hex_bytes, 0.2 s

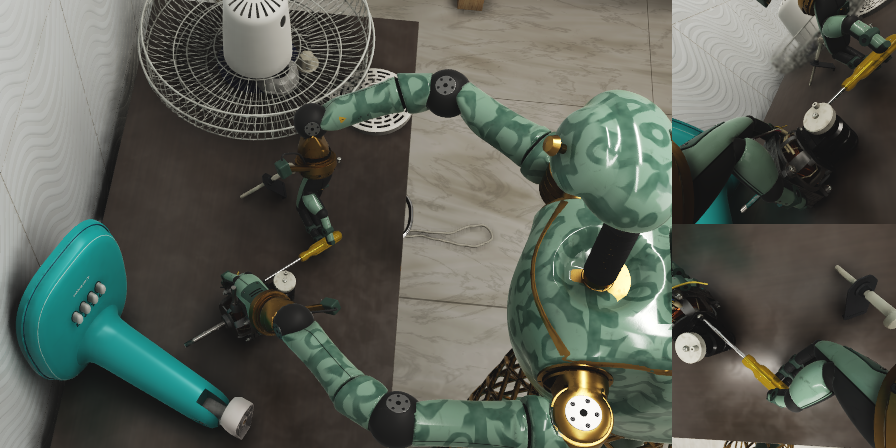R 30 1572 886, 41 44 -80, -36 88 30, 10, tips 12 26 105, 16 49 106, 3 49 105. L -88 1567 763, -13 99 11, 61 17 -78, 71, tips 4 1 104, 19 -85 106, 4 -81 105. Camera 1615, 3 86 50, 100 -3 0

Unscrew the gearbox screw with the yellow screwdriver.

80D805803800800800FE57F47FA80280080080080880D8088008008008008008004E8800800800800800800800800800
